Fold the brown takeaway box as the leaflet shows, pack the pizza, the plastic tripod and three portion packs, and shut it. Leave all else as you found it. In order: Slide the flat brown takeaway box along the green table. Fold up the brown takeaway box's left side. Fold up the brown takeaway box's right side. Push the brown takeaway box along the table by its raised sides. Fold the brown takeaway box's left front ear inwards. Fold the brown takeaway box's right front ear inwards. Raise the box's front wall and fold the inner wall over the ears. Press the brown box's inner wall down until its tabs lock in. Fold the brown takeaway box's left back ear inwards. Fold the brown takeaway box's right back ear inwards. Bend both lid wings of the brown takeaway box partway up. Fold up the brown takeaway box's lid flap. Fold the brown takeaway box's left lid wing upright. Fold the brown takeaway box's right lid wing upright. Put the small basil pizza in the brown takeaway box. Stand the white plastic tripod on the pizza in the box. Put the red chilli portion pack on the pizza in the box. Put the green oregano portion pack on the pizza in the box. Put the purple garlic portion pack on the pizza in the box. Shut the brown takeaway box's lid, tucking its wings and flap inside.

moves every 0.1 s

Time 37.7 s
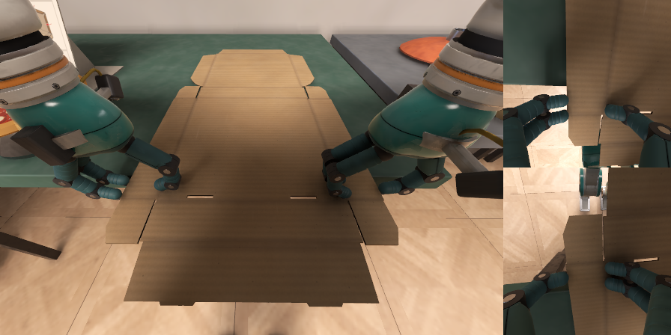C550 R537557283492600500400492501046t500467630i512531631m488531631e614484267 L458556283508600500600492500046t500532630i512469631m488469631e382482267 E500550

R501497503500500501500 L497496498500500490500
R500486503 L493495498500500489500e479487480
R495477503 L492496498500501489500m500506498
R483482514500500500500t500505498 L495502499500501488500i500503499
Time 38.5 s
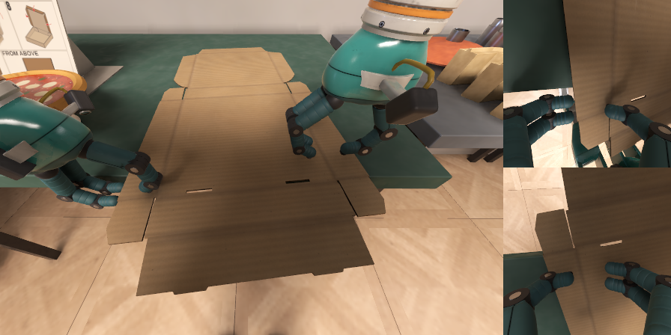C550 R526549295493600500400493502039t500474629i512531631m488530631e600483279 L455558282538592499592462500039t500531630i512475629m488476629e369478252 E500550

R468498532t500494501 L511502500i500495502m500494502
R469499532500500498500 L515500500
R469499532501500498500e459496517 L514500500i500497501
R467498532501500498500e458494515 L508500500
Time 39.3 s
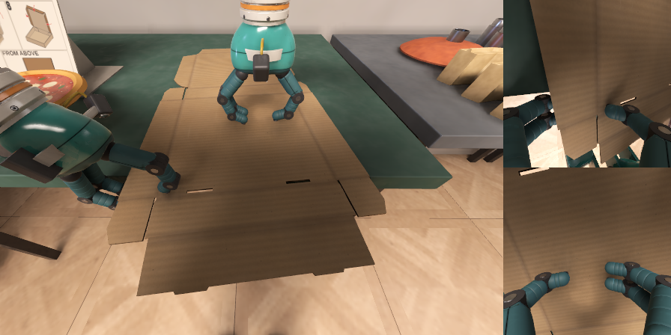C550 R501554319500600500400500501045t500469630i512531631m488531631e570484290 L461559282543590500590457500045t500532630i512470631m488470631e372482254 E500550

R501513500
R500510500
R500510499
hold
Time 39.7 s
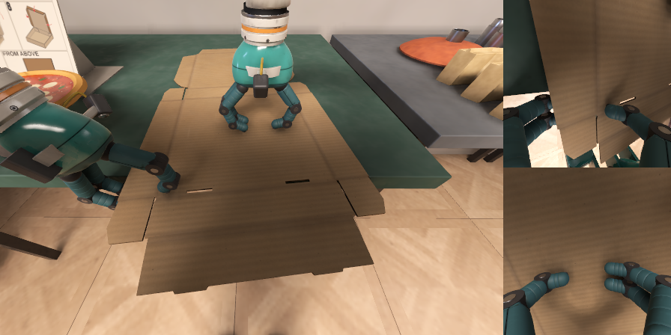C550 R501557320499600501400499501045t500468629i512530630m488530630e569486289 L461559282543590500590457500045t500532630i512470631m488470631e372482254 E500550

R501508499 L501501500
Rm500501501
hold
Ri500502502m500502502
R503508497499501500500t500501502
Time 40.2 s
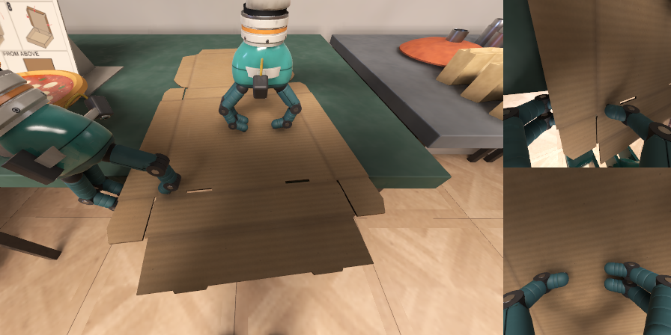C550 R501557320499600501400499501045t500468628i512530629m488530630e569486289 L461559282543590500590457500045t500531630i512470631m488470631e372482254 E500550

R505508494499503500500
R508508490499504499500t500501502i500502502m500502502
R511508486499505499500i500501502
R513508485499505499500
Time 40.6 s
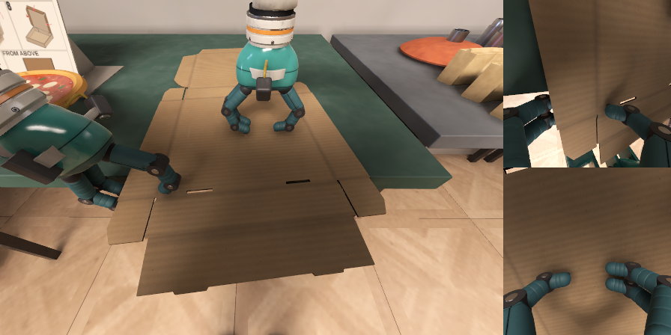C550 R503557317498600501400498507043t500471629i512531630m488531630e573487288 L461559282543590500590457500045t500532630i512470631m488470631e372482254 E500550

R512508486499505499500t500497502
R511508488499504498500i500500502m500500502
R509508490499503498500t500496503m500499502
R507509492
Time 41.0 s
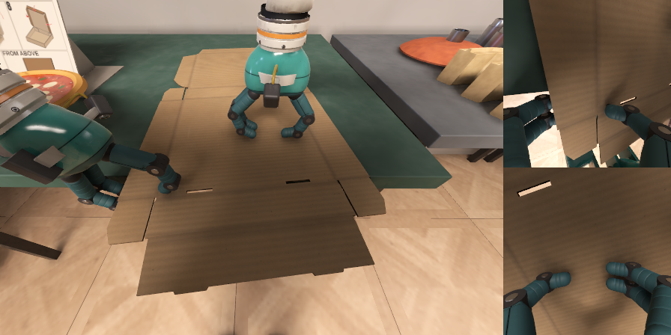C550 R506557313498600501401498513044t500470629i512531630m488532631e577487287 L461559282543590500590457500045t500532630i512470631m488470631e372482254 E500550

Rt500496502i500500502
Ri500500502
Rt500495502m500498501
R505508497 L499500500
R505501497i500500502 L493499501500497500500
R505493497 L487499501500494500500
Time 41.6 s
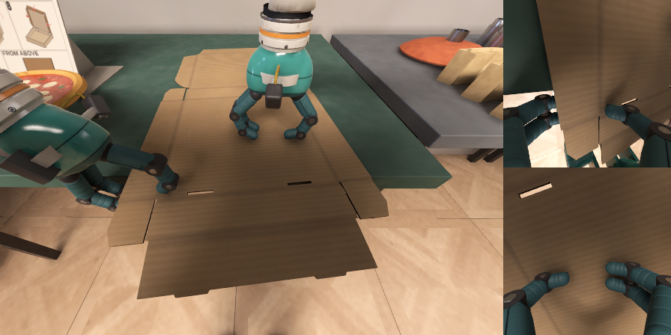C550 R507557312499600500401499513047t500467630i512532631m488531631e578487287 L460559282543590500590457501045t500532630i512470631m488470631e371481253 E500550

R502481498i500499501 L484498501500493501500
R502472498t500501500m500498499 L485498501500493502500
R515482491500497501500t500505498i500498498m500497498 L492495500500496505500
R529496483499494502500t500507497i500497498m500496498e535493490 L498491500499498510500
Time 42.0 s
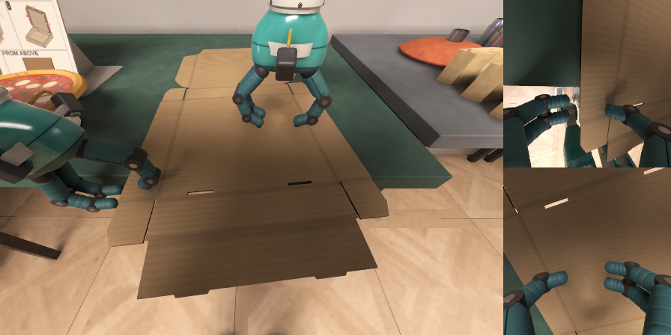C550 R510548310499600501401499511046t500467631i512531632m488529631e582483287 L454558283539592504591461510045t500532630i512470631m488470631e369478250 E500550

R535502479499492503500 L502489500498500512500
R535502478500492503500t500499500i500501500m500503501 L502490500498500512500
R535502478500492503500 L501496500499500512500
R534501479499492503500i500502500 L501503500499500511500
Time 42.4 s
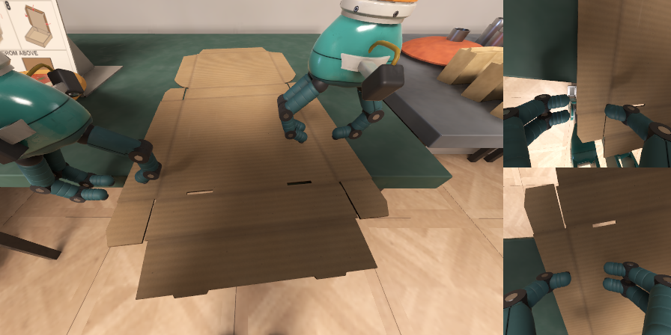C550 R525548301494600500400494499042t500470629i512529631m488529631e600481279 L454554283522598503597478511045t500532630i512470631m488470631e373478258 E500550

R534502479499492502500 L502506501499500510500
R532503481500493502500 L503506501499500510500
R519509488500496501500
R505516496 L500502500499500502500
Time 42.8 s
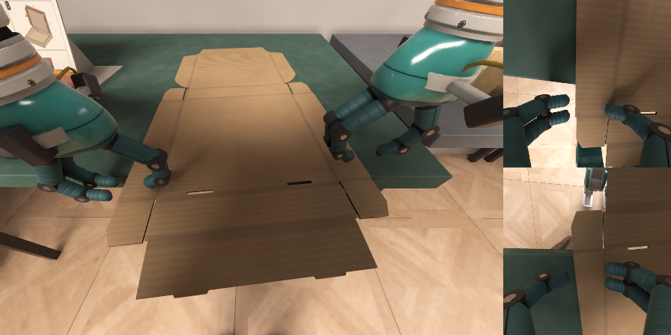C550 R538550293491600500401491490045t500468630i512530631m488530631e613479269 L455555283509600502599491511045t500532630i512470631m488470631e379481264 E500550

R498520499499500500500
R498518500
R499511500
hold
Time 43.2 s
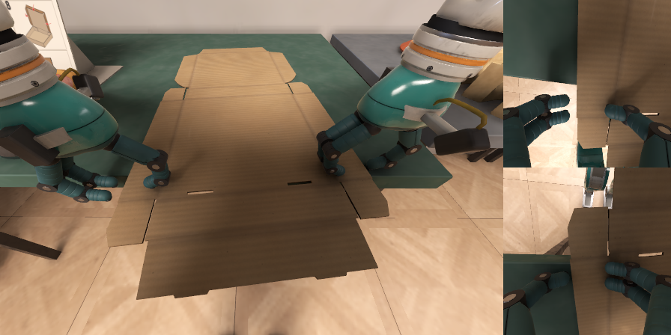C550 R537557293491600499401491490045t500468630i512531631m488531631e612483269 L454556283509600501599491511045t500532630i512470631m488470631e379481264 E500550

hold
R500501500
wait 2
R496501498 L505500501e505499505
R493502496 L510500502
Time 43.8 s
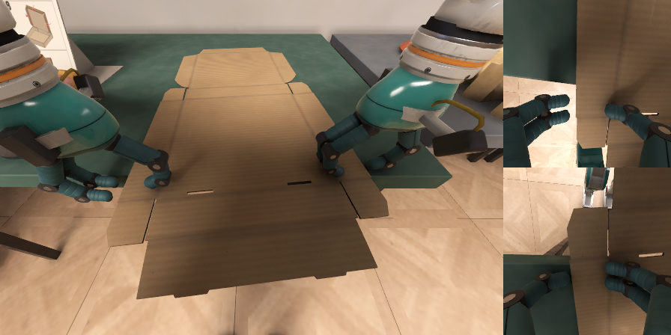C550 R537557293491600499401491490045t500469629i512531631m488531631e611483270 L455556283509600501599491511045t500532630i512470631m488470631e380481265 E500550

R493501497 L509500502
R494501498 L506501501
L504500501
Rt500503500
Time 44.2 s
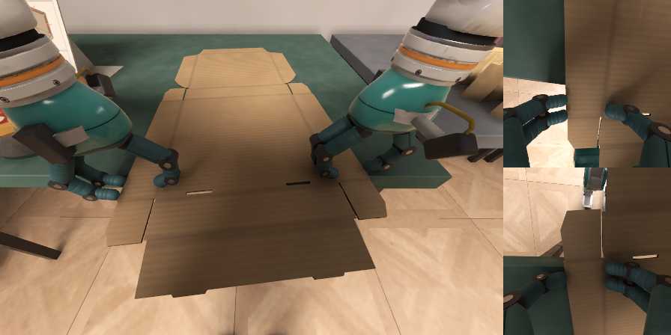C550 R535557292492600499401492490048t500465630i512531631m488531631e610484271 L458556284508600501599492511048t500532630i512467631m488467631e382482267 E500550

Rt500504500
Rt500505500 Li500504499m500504499
hold
R498501496500501501500t500506500 L503500500501502499500
R499501492500502501500 L503500500501503499500i500505499m500505499
R500501486499504501500t500507499 L504500500500504499500
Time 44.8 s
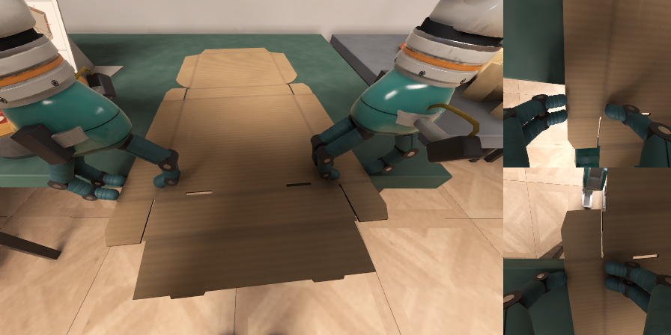C550 R535557291491600500401491491048t500466630i512531631m488531631e611484270 L458556284508600501599492509048t500532630i512467631m488467631e382482267 E500550

R500501482499506501500 L505500500500506499500i500506499m500506499
R500501481500506501500t500507499 L506500499500507499500
R500501483500505501500 L506500499500506499500i500507499m500507499
R499500489500503501500t500508498
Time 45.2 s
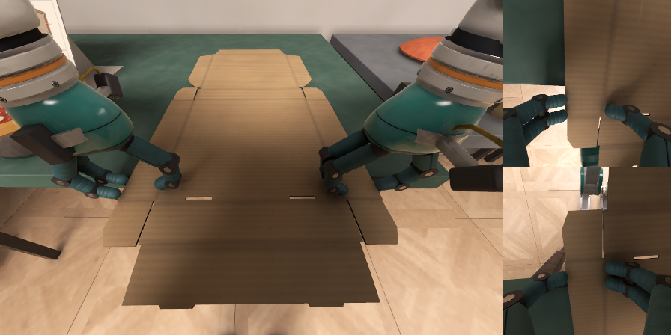C550 R536557284491600500400491500047t500466630i512531631m488531631e613485267 L458556283508600500600492501048t500532630i512467631m488467631e383482268 E500550

Li500508498m500508498
Lm500508498
Li500508498
Rt500508498 Lm500509498
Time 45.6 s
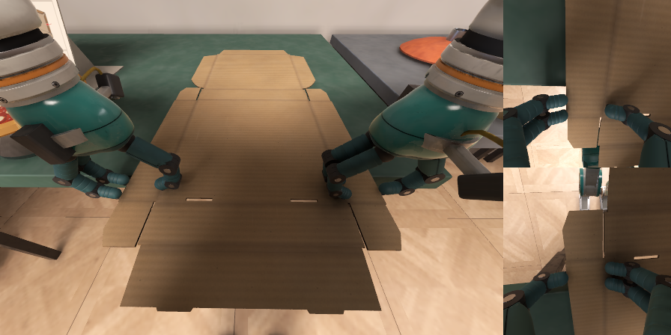C550 R536557283491600500400491501047t500467630i512531631m488531631e614485267 L458556283508600500600492500047t500532630i512468631m488468631e383482268 E500550

R498501500 L503499499i500509498
R503500499t500509498 L500497499500501495500m500509497
R508497498500501501500 L495495499500501491500i500508497
R506486498 L491494499501501489500
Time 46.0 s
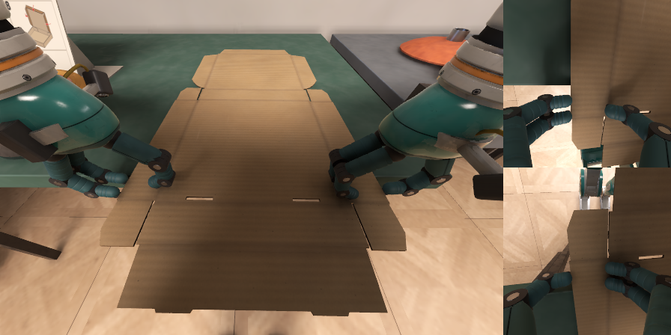C550 R539555282491600500400491502040t500474629i512531631m488531631e616484265 L457554283517599500599483499040t500532630i512475629m488475629e379480264 E500550

R500476502t500503499 L490496499500501489500
R486481514500500499500t500496501 L493503500500500489500i500496501m500496501
R472493526500500498500t500494501e470501529 L496510500500500488500i500494502m500494502
R466499532499500497500t500494501 L497512500499500487500i500494502m500494502
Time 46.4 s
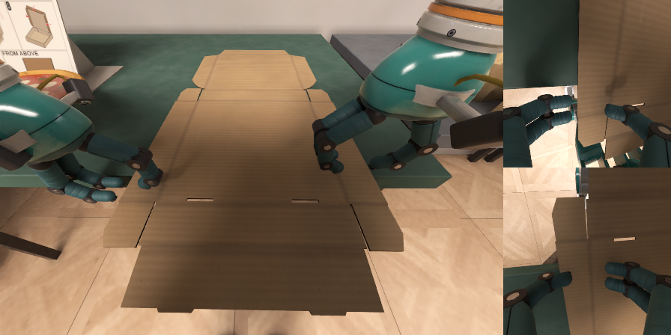C550 R531549290492600500400492502042t500471629i512531631m488531631e610481271 L455556282534594499594466499042t500531630i512472630m488472630e371478255 E500550

R466499533500500497500 L498510501500500488500
R466499532500500498500 L505506500500500493500
R466499531500500498500 L512503499
R466499532501500498500 L515500500
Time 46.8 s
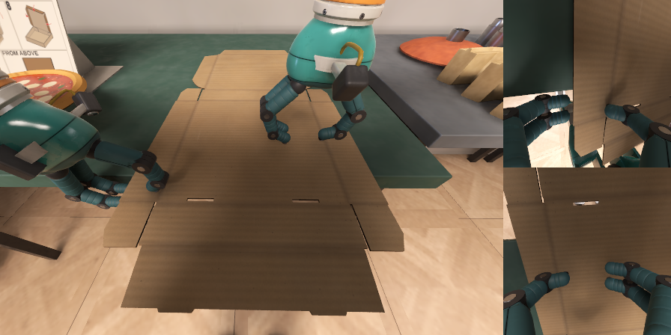C550 R516549304496600499400496502045t500469629i512531631m488531631e592483283 L458558283542591499591458499044t500531630i512470630m488470630e370480252 E500550

R466499532501500498500 L514500500
R466499531500500498500 L508500500
R468501529 L502500500
R481512518501500499500
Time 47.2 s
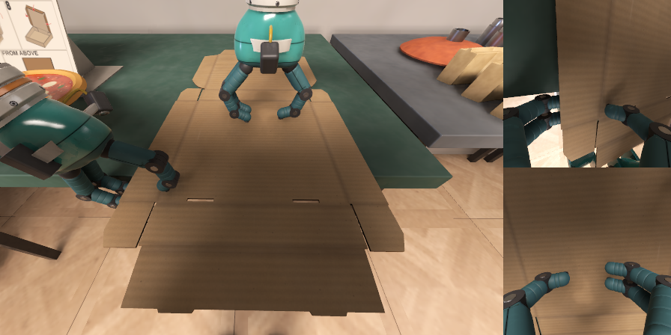C550 R502549317499600499400499502045t500469629i512531631m488531631e573483289 L461558283542591499591458499044t500531630i512470630m488470630e372482254 E500550

R494522506
R501521500
R501513500
R500509500
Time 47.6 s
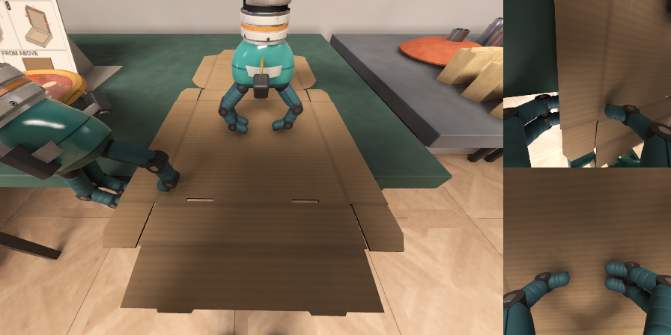C550 R501557317500600500400500501044t500469629i512530630m488530631e570487289 L461558283542591499591458499044t500531630i512470630m488470630e372482254 E500550

R500509499
R501508499
R501508499m500501501
hold
Ri500501502
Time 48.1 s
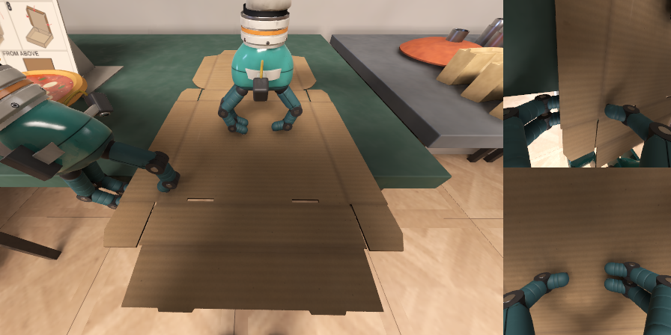C550 R501557318499600500400499501044t500468629i512530629m488530630e570487289 L461559283542591499591458499044t500531630i512470630m488470630e372482255 E500550

Rt500500502m500502502
hold
hold
Ri500502502 L500499502
Rt500500502i500502503m500503503
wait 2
Rt500500502 L501493500
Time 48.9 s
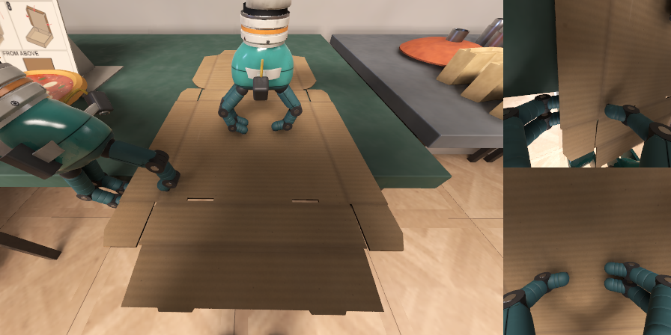C550 R501557318499600500400499501044t500468629i512530630m488530630e570487289 L461558283542591499591458499044t500531630i512470630m488470630e372482255 E500550

Ri500503503 L502487500
Rt500500502 L503484500e500489504
Rm500504503 L504483501500500502500
L506482502500500504500
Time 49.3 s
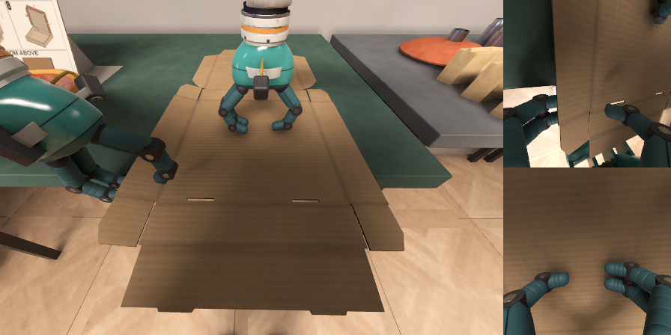C550 R501557318499600500400499501044t500468629i512530630m488530630e570487289 L462553283541591499591459499048t500531630i512467632m488467632e372478256 E500550

Rt500500502 L510482504500500504500
L513483505501500504500i500505498m500505498
Ri500504503m500505503 L517485507501500505500i500506497m500506497
L519489508500501505500i500507497m500507497
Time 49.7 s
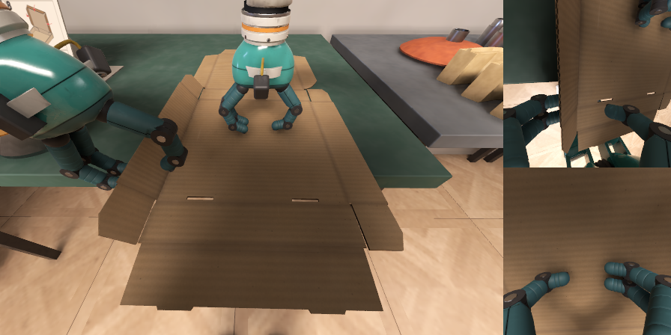C550 R501557318499600501400499502044t500469630i512530630m488530631e571487289 L467547284535594500594465499049t500531630i512465632m488465632e377478262 E500550

L521493509500501505500i500508497m500508497
L522497508501500506500i500508497m500508497
Ri500504503 L522501507501500507500i500508497m500508497
L521505506500500505500i500508498m500508498
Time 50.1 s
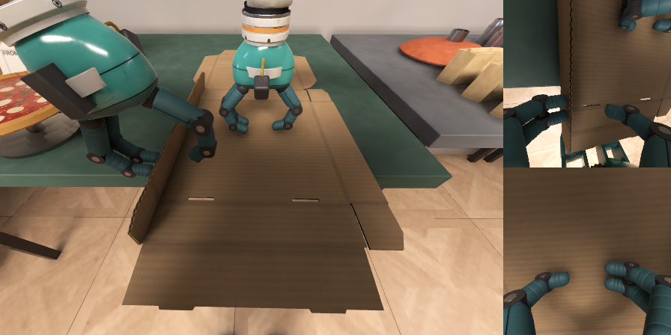C550 R501557318499600501400499502044t500469630i512530631m488530631e570487289 L474546286527596500596473499047t500531630i512468630m488468630e387480272 E500550

Rm500505502 L520508505500501503500m500508498
Rm500506502 L516511503500501503500i500507499
Rt500499501i500505503 L513512501500500504500m500505500
L510509501i500504501
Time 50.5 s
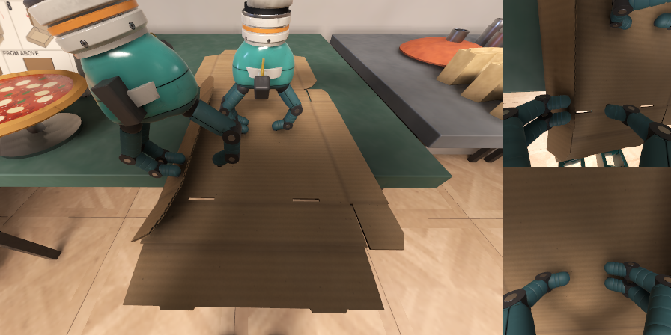C550 R502557318499600501400499502044t500469630i512529631m488530631e571487289 L480549287520598500598480499043t500532630i512471628m488472628e395483278 E500550

Lm500503502
Li500503502m500502502
Li500503503m500502503
Ri500507503 L504505501500501499500i500502503m500501503
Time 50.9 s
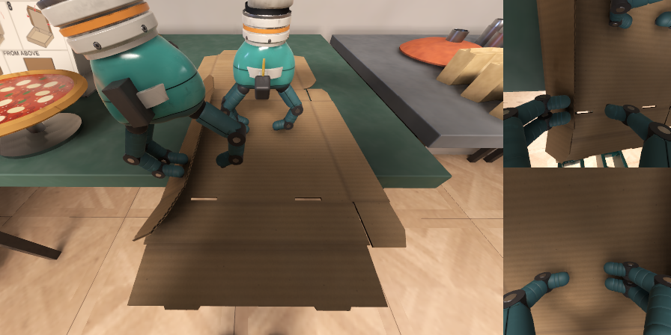C550 R502557318499600501400499502044t500468630i512529631m488531631e571487289 L481549287519598500598481499043t500532630i512471628m488472628e396483278 E500550

L496500501500501502500m500501504
L487495502500500505500i500502503
Ri500508502 L480495502500500504500m500499503
L476497501i500499502
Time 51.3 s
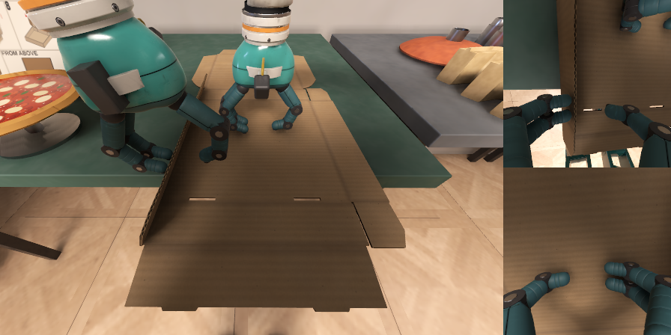C550 R501557318499600500400499501045t500469629i512530630m488531630e570487289 L474546287514599500599486498043t500532630i512472631m488472632e394480278 E500550

L475503501i500499501m500498500
L478506501m500498499
Ri500506503 L482502501500500502500i500498499
L486497501500500504500m500499499e496490498
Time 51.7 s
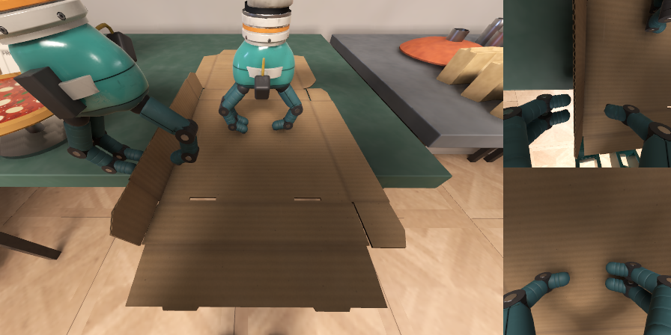C550 R501557318499600501400499502045t500469629i512532630m488531630e570487289 L465547288512599500599488498044t500531630i512471632m488470631e386478273 E500550

Ri500505503m500504502 L492497501
Rt500498501 L498499501i500499499
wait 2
Ri500505503
hold
Rm500504503 L499502500
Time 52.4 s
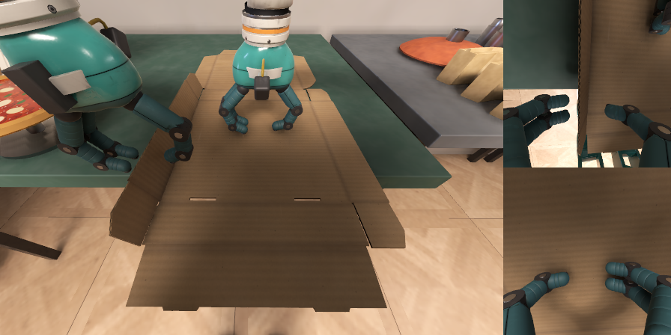C550 R501557318499600501400499502046t500468629i512531630m488531630e570487289 L464546288511599500599489498045t500531630i512470631m488470631e386476273 E500550

Ri500504504
hold
Rm500504503
hold
R500506498i500505503 L500500500
R501494498 L500498500
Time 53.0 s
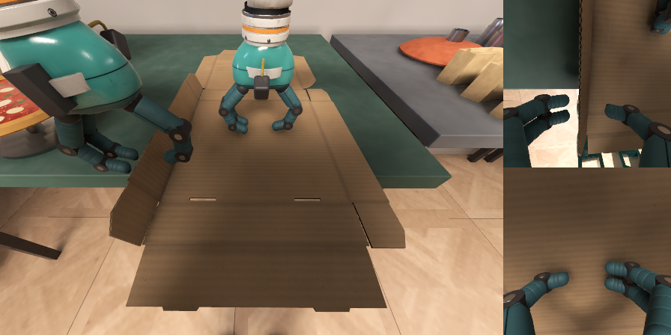C550 R501557318499600500400499502046t500468630i512531631m488530631e570487289 L464547287511599500599489498045t500531630i512470631m488470631e386476272 E500550

R502480498t500500501 L500495501
R502468500t500501500i500500499m500500499 L500487501
R502465500i500497498m500497498e504478504 L500479500
R502466499t500501499i500496497 L500476499
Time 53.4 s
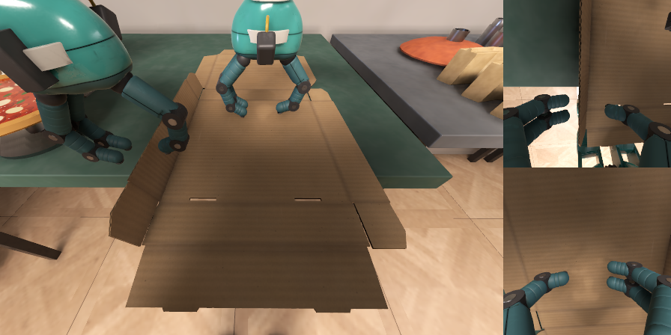C550 R502545317499600500400499501048t500468630i512534632m488533632e572480290 L464541288511599500599489498045t500531630i512470631m488470631e385473273 E500550

R504469497 L502479502
R515482484499499501500m500499499 L515490514499500502500
R528495472499499503500 L528501527500500503500
R535502466500500504500 L535507533500500504500
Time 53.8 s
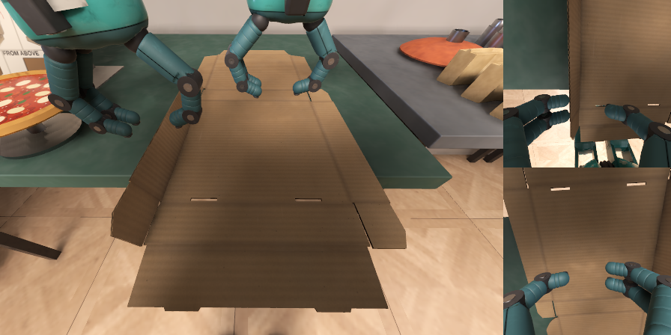C550 R509536311497600500400497501046t500468629i512531630m488531631e582477288 L470536294509600500600491498045t500531630i512470631m488470631e393471278 E500550

R534501464500500503500 L535507534500500504500
R532501464499500503500 L534507533500500503500
R532502464499500503500 L533507533500499503500
R533502464499500503500 L534507534501499503500
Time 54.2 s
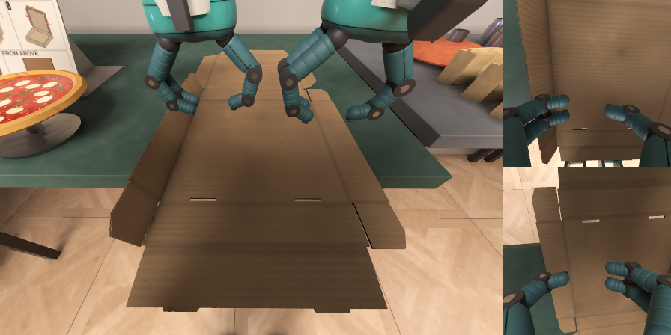C550 R523536295492600501400492501045t500468629i512531630m488531631e602477279 L485539309503600499600497499045t500531630i512470631m488470631e412474288 E500550

R533502466499500503500 L532508532501500503500
R526508476499500504500 L519518519
R519515486499500504500 L506528506
R515518490499500504500 L499533500
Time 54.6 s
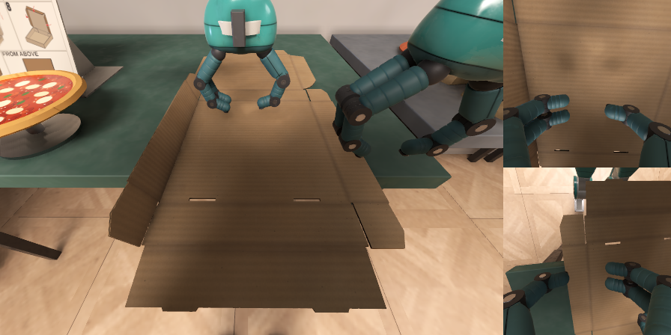C550 R535539284486599500401486501045t500468629i512531630m488531631e616477267 L494546318500600500600500499045t500531630i512470631m488470631e425478291 E500550

R514518492500500504500 L499530500
R510520495500500505500 L500522499
R505524498500500505500e508506488 L500514500
R502525500500500504500 L499511500
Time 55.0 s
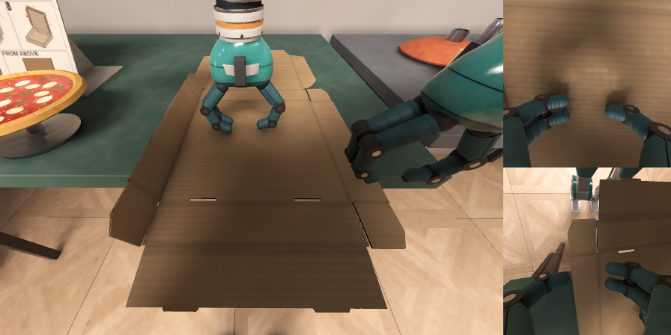C550 R539548282479598500402479501045t500468629i512531630m488531631e622479259 L494556318500600500600500499045t500531630i512470631m488470631e426483290 E500550

R501524501500500505500 L499510500
R501520501500500508500 L500508499
R502515500500500511500 Lm500499501
R502512501500500512500
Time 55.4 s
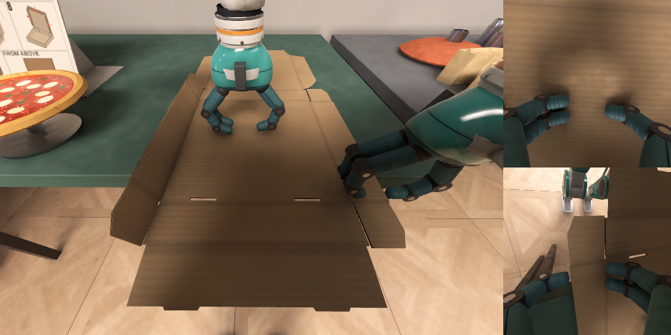C550 R539557282468595500405468501045t500468629i512531630m488531631e625482253 L494557318500600501600500499045t500531629i512470629m488470629e427483290 E500550

R501510501500500512500 Li500500502m500499502
R495506501
R488502501501500502500
R485501502 Li500500503m500499503
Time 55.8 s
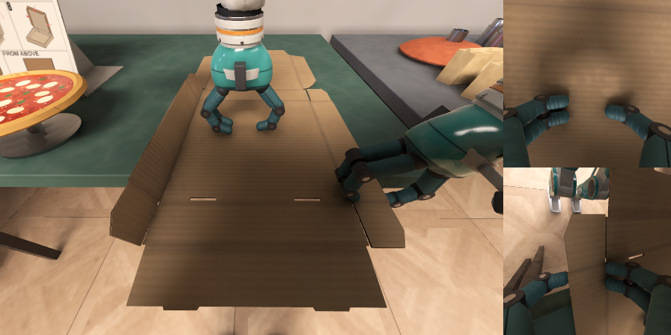C550 R537560282458591500409458501044t500468629i512530629m488530630e626484250 L494557318500600501600500499045t500531629i512469629m488470629e426483290 E500550

R485500501
R491501501i500501501m500501501 Lt500501501
Ri500501501m500501501 Li500499503m500498503
hold
Ri500501502 Lm500498503
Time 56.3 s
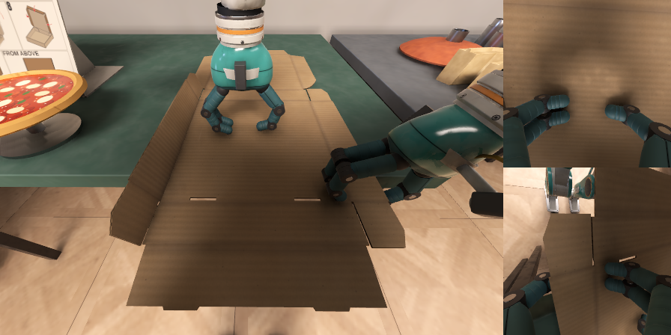C550 R533559282457590500410457501045t500468629i512530630m488530630e624486253 L494556318500600501600500499045t500532629i512470630m488470630e427483290 E500550

R500500501 Li500499503
R500495501m500501502
R500488501m500500501 Lm500497504
R499484501 Li500498503
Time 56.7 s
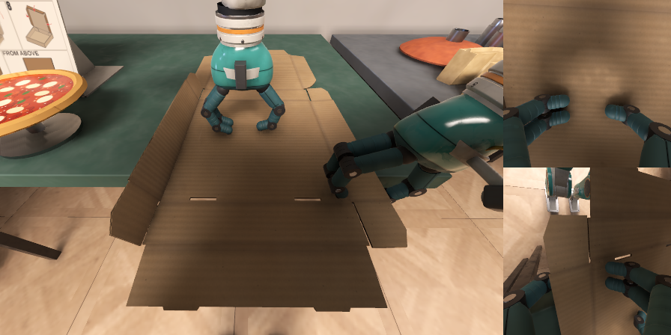C550 R533556282457591500409457501047t500467630i512531632m488531632e625485253 L494556318499600501600501499045t500532629i512470630m488470630e427483290 E500550

R497483501500500498500i500500499m500499499 Lt500500501
R494482502500500496500i500499499 Li500498503
R490482504500500496500t500504497 Li500498503
R486484506500500495500t500506497 Lt500501502m500497503
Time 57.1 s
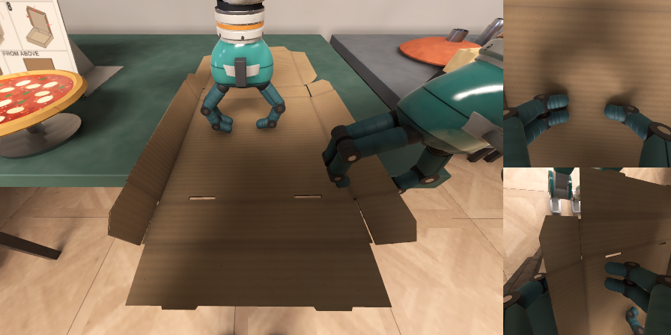C550 R531550282462593500407462501052t500461632i512530631m488530631e623483256 L494555318500600501600500499045t500530629i512469631m488469631e426483290 E500550

R483485508500500495500t500509496 Lt500502502
R480488510500500495500t500512496
R478491511501499495500t500514495 Lt500503502i500500502
R477496510501499495500t500514495 Lt500503502m500499503
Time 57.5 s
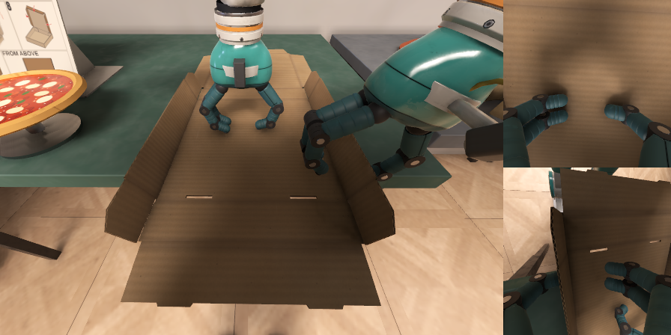C550 R524547285469595500405469502050t500463631i512530631m488530631e615484265 L493556319499600501600501499048t500532630i512467631m488467631e427483290 E500550

R477500508501499494500t500514495 Li500501502
R478504507500500495500t500513495 Li500501501m500500501
R480507506500500497500 Lt500498499i500504500m500504500
R483510504500499497500t500510497 Lt500495498i500506499m500506499
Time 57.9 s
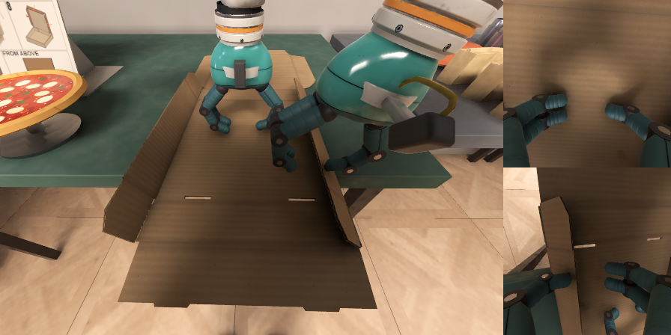C550 R516549287476597500403476501041t500473626i512530631m488530631e605488273 L493556319499600501600501499047t500531630i512467631m488467631e427483290 E500550

R487512502500499496500t500506499 Lt500493498i500507499m500507499
R490509501t500504501 L502508498t500494498i500507499m500507499
Rt500502503 Lt500499500i500503500m500503500
Rt500501505 Lt500502501i500500501m500501501
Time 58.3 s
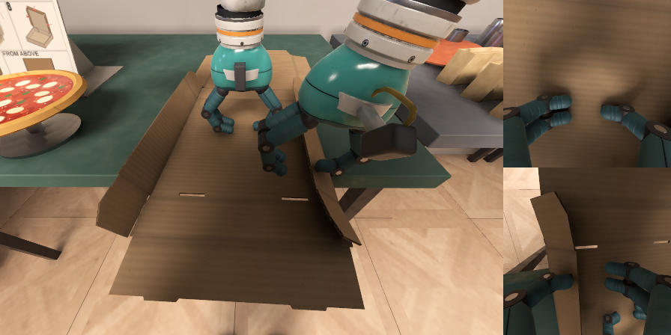C550 R514550287479598500402479501039t500474624i512530631m488530631e600489276 L493557319499600501600501499036t500526628i512473628m488473628e427483290 E500550

Rt500499506 Lt500503502m500499502
R498504501500500500500t500498507 Lt500504502i500498502m500498502
R505499501499500497500t500497507
R515495501499500494500t500496507 Lt500505501
